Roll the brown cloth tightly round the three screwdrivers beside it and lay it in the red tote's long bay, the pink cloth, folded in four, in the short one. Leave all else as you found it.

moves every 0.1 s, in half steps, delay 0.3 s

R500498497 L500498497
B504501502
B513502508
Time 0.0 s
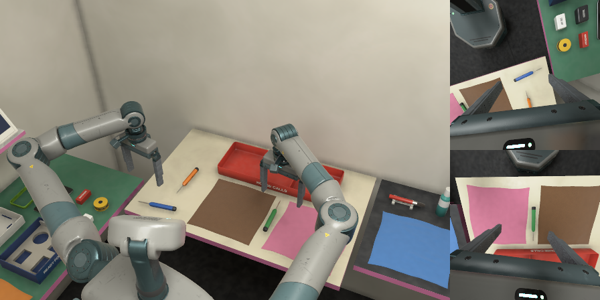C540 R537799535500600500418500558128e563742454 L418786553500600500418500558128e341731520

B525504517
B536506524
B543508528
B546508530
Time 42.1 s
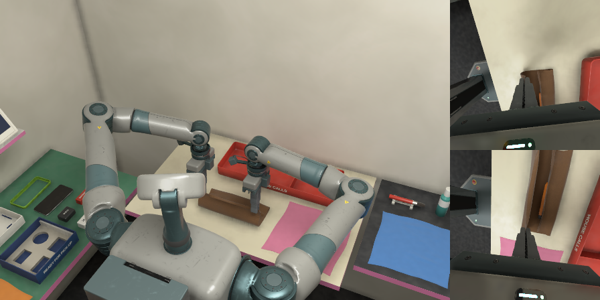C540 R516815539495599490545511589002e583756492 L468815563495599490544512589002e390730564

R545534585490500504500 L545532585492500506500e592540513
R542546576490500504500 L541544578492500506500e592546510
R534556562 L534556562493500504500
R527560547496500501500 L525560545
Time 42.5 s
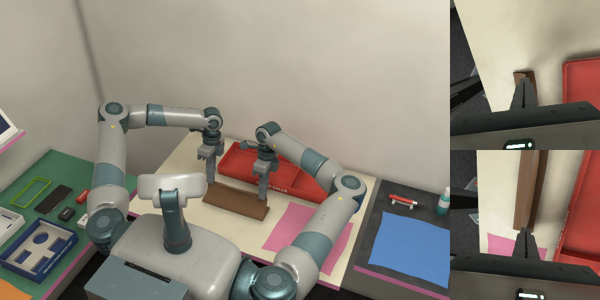C540 R523816554491598483544519588002e576757496 L475817578492598483544519588002e403733566

R517558531 L517558531499500501500
R511552520 L511552520
R506536508 L507536510
R504520501501500499510 L503518503500500500510
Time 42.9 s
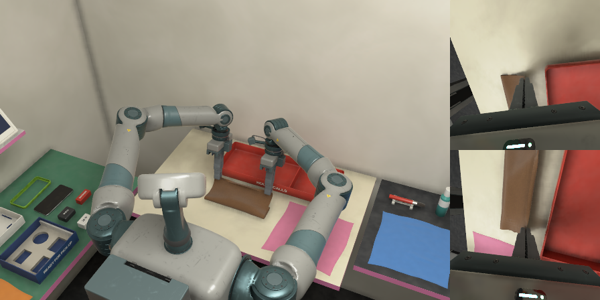C540 R529825565489597478544524587002e568761501 L481825589490597479543524587002e413740567

hold
hold
hold
R500496500 L501496499503500500500
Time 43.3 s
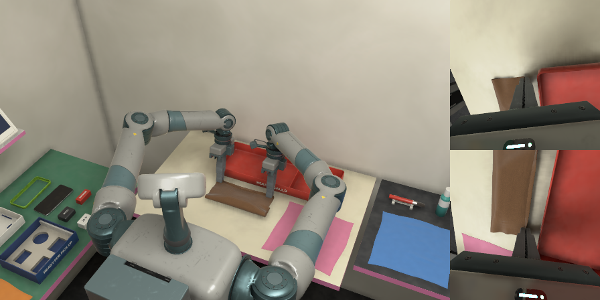C540 R530831567489597478544524587012e567763501 L482831591489597478543524587010e415744567

R504482504504500499500 L504482504506500497500
R503464506510500496500 L504464504510500496500
R496448490517500492500 L496448490517500492500e465458499
R484442467523500489506 L484442467523500489506e434446496
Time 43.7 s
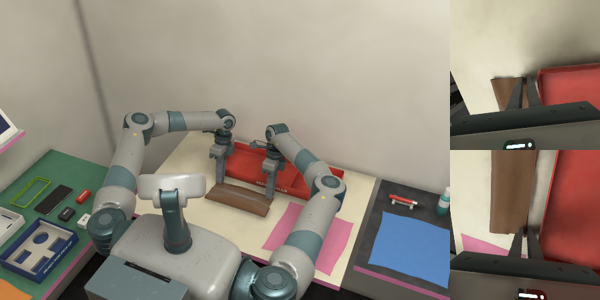C540 R530831567490597479544523587012e567763501 L482831591490597479544523587012e415743567

R473456442525500489500 L470454442524500487500e414448493
R463474424524500490522 L462474425523500489523
R459494414518500493500 L459494416518500490500
R459504416514500494500 L461506418514500492500
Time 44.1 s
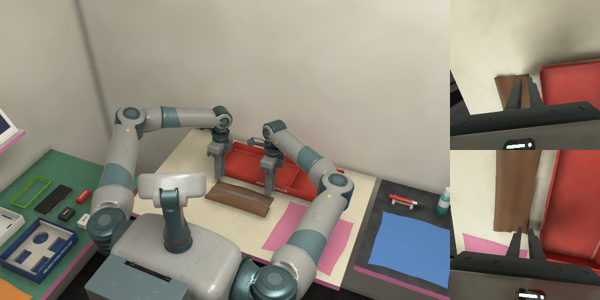C540 R528823564495599490545511589018e575758497 L480823588495599490544511589018e405735567

R470508439 L470506439
R483504463 L483502463
R494500486500500500500
R500500494
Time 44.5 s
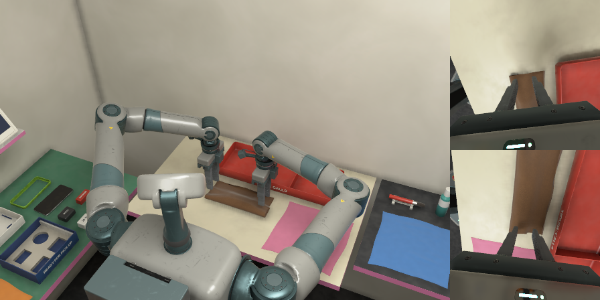C540 R522823552500600500545500589040e583758492 L474823576500600500545500589039e393733565

hold
L500498497
R500502497500500500538 L500502497500500500538
R501510496 L497510497
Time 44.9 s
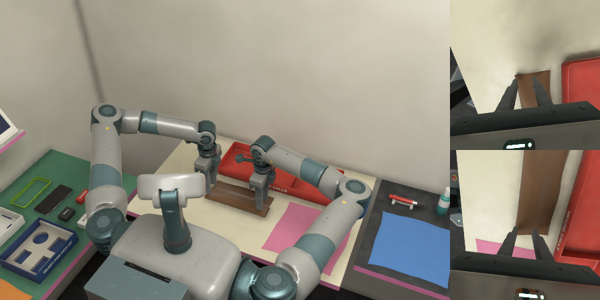C540 R521823550500600500545500589040e583759491 L473823574500600500545500589039e392733565

R503528497 L496526499
R503548497 L496548499e507522504
R503556497 L497554497
R501544496 L500544497
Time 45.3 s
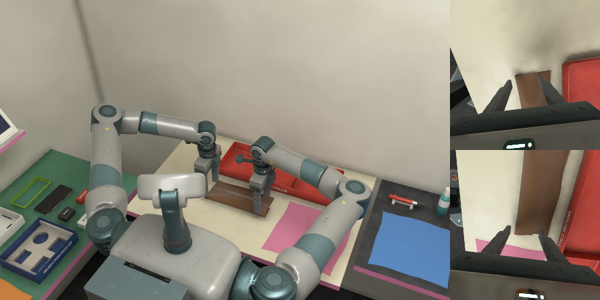C540 R521825550500600500545500589078e583760491 L473825574500600500545500589077e391734565

R501526496 L501524499
R500510497 L500510497
hold
hold
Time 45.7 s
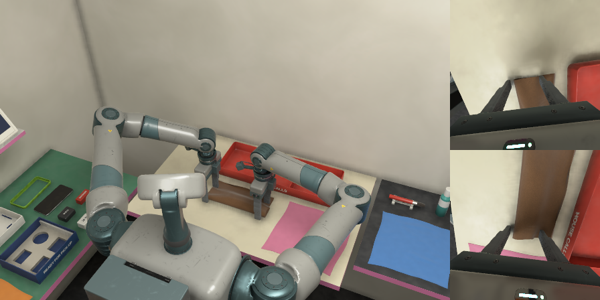C540 R522832550500600500545500589078e583764491 L473832574500600500545500589077e393737565

hold
R500500497500500500474 L500500497500500500474
hold
hold
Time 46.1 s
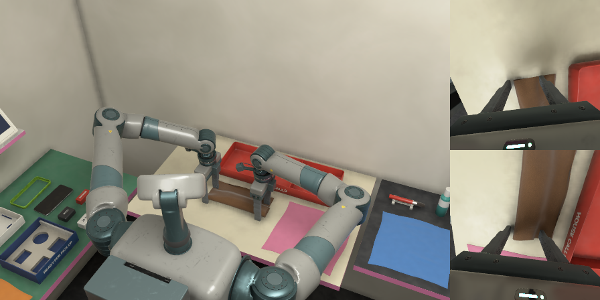C540 R522833550500600500545500589078e583764491 L473833574500600500545500589078e392737565

hold
R500500497499500501490 L500500497499500501490
R500500497499500501490 L500500497499500501490
R500498497499500501490 L500500497499500501490
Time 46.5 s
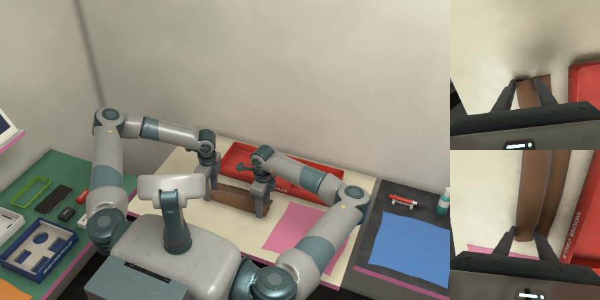C540 R522833550500600501545499589052e583764491 L473833574501600500545499589052e392737565

R500500497500500500490 L500500497500500500490
R500500497500500500490 L500500497500500500491
R500500497500500500490
R500500497500500500503 L500500497500500500503
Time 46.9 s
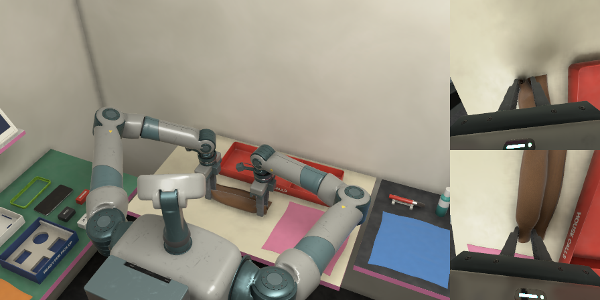C540 R522833550500600500545500589032e583764491 L473833574500600500545500589032e393737566

R500500497500500500490 L500500497500500500490
R500498497500500500490 L500498497500500500490
R500498497500500500493 L500498497500500500490
R501498499500500500494 L499498499499500501492
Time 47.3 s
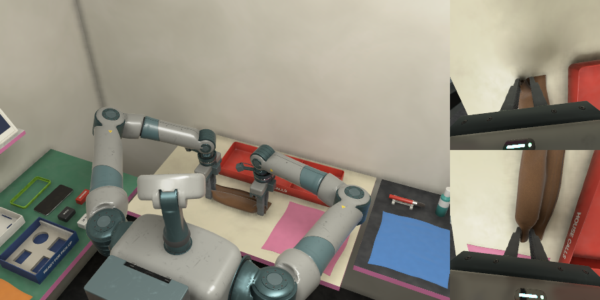C540 R521833550500600500545500589013e583764491 L473833574501600500545500589024e392737565

L499500499500500500493
hold
hold
R500500497
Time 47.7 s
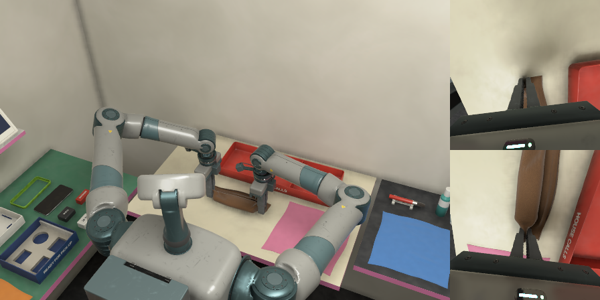C540 R521833550500600500545500589007e583764491 L473833574500600500545500589008e392737566

hold
hold
hold
hold
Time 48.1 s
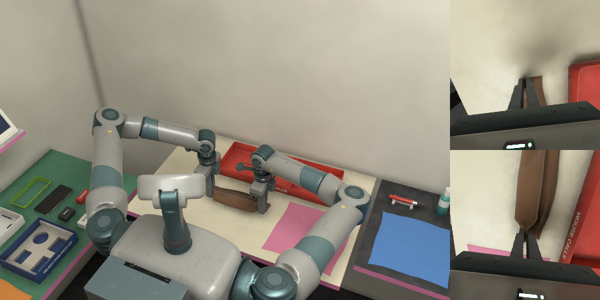C540 R521833550500600500545500589007e583764491 L473833574501600500545500589008e392737565

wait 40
R503472503 L503472503
R506446508 L506446508500500503500
R513422518 L513422518
R521418527 L520416525
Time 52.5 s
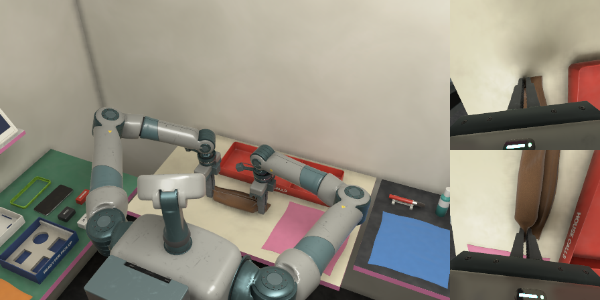C540 R522832550500600500545500589007e583764491 L473832574501600500545500589008e392737565

R535424544499500499500 L534424542e537468500
R547434561 L547434561500498500500e552472501
R556446576500498500500 L556446576
R561458586 L559458585
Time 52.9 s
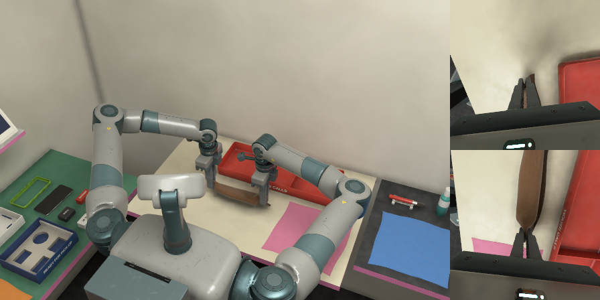C540 R524820554500600500545500589007e582757492 L475820578500600500545500589007e394732565

R559472593504498499500 L559472591504500499500
R556486596507500496500 L556486596507500496500
R554502596508500494500 L552502598510500496500e574522503
R551514593511500494500 L549514595511500494500e574528503
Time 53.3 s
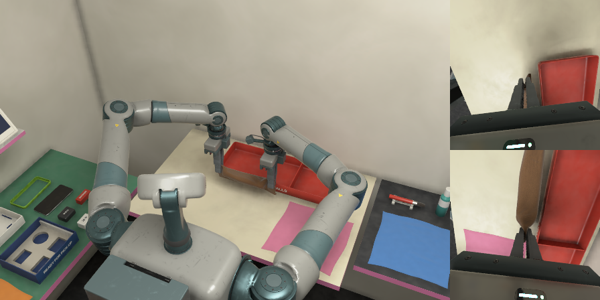C540 R533813568500600500544500590007e578751496 L485813592500600500544500590007e405730566

R544534581513500493500 L542534579514500494500e558532502
R535550567514500492500 L534550565514500494500e548542503
R530556555513500493500 L527556555514500494500e540544503
R527552552511500494500 L524554552511500494500e541544501
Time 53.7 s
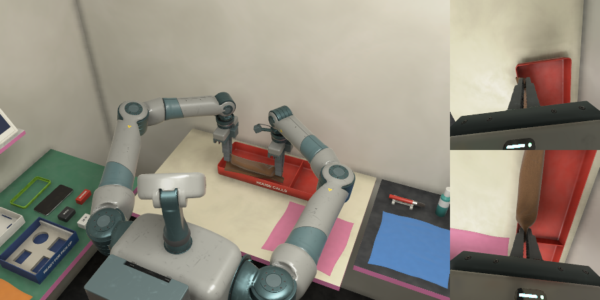C540 R541814584502600504544496590007e570751501 L493815607502600504544495590007e416733566

R528548551510500496500 L527546552510500496500
R527544552510500496500 L528544551510500496500
R527540550 L527538550
R523532542506500497500 L524532544
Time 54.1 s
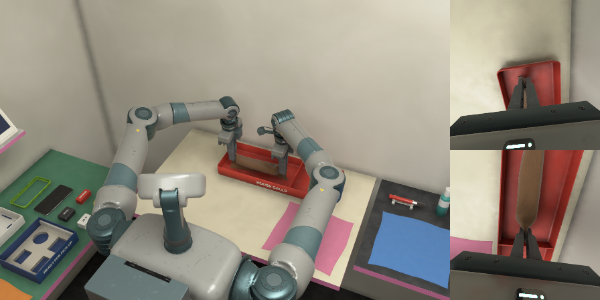C540 R546823593505599510544489589007e564755504 L497824617505599510544489589007e422739567

R516520527 L516518530
R508508511503500497533 L508508514501500499533
hold
hold
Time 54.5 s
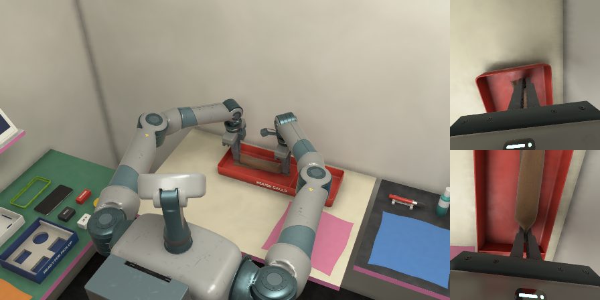C540 R550830601506599512544486589007e555758507 L501830625506599512544486589007e429745566

hold
R499492496 L500492497
R499468493499500501500 L497468494499500501500
R496440487497500503500 L496440487497500503500
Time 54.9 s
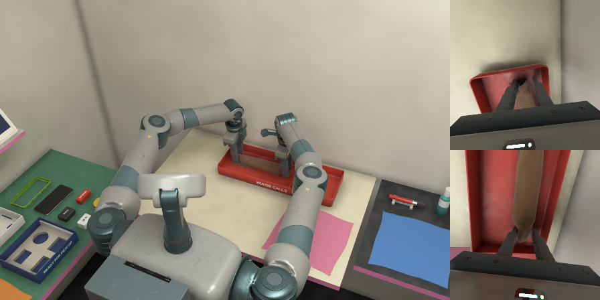C540 R550830602507599513544485589040e554758507 L501830625507599513544486589040e430746566

R489418472494500506500 L487418473494500503500
R482412453493500504500 L483410455493500504500e482448499
R480422426492500506500 L480420429493500504500e466444500
R485438402492500503497 L486438404493500504497e462444499
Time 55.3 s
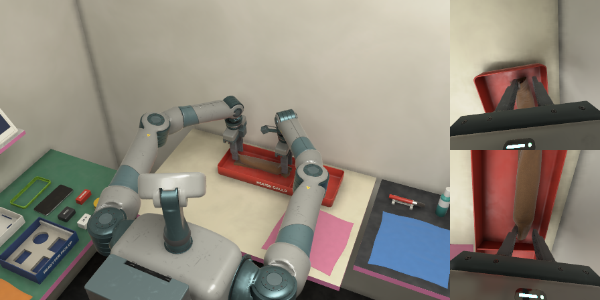C540 R549823601506599512544487589040e556754507 L501823624506599511544487589040e428742566

R502466377493502504500 L499466380493502504500
R514488361 L513490366
R526506353494502503500 L526506359494502503500
R529516350494502503497 L530514357494502503497
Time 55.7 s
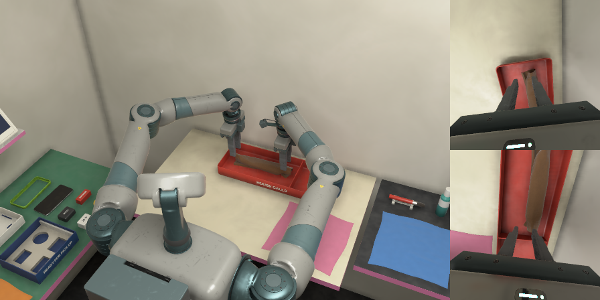C540 R547812587504600508544491589037e570749500 L498812611504600508544491589037e421732566

R529518350494502503500 L531516356e518488496
R529518350494502503500 L531516356496502501500
R529518350494502503500 L531516356496502501500
R529518350494502503497 L530516354496502501496
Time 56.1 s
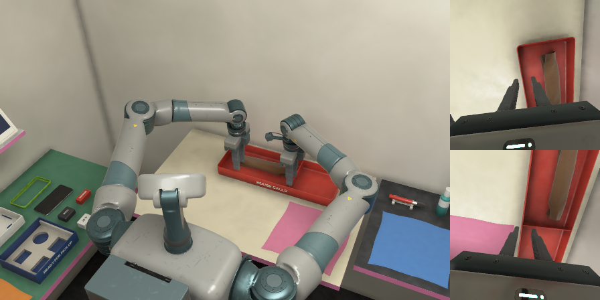C540 R551814564504600506545493589034e590752485 L503814589502600506545494589034e420730565

R527518352494502503500 L531516356496502501500
R529518353494502503500 L530516357496502501500e552496490
R529518353494502503500 L530516357496502501500e561494487
R527518352494502503496 L530516357496502501497e566496485
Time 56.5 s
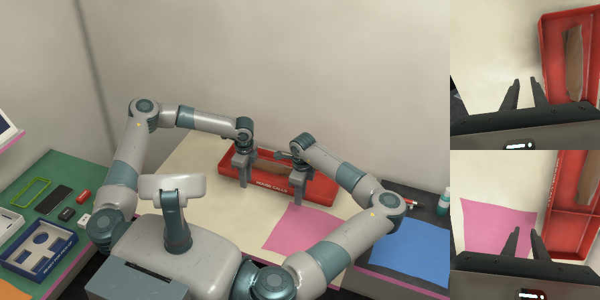C540 R556816541503600505546495589031e605754469 L509817565502600504546495589030e425728564

R527518352 L530516357496502501500e572500482
R527518352496502501500 L530516357496502501500e578504479
R529518353496502501500 L528516359496502501500e582504475
R527518354494504503497 L528516359496502501497
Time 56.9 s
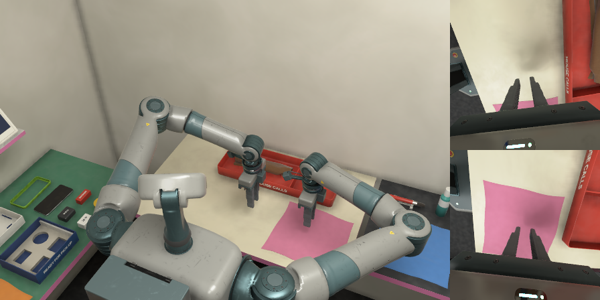C540 R561819517501600503547497588027e615756451 L514820543501600503547497588027e435726562

R527516354 L528516359496502501500
R523514361 L528514364
R516510400 L517510401497502500500
R506506443 L507504445
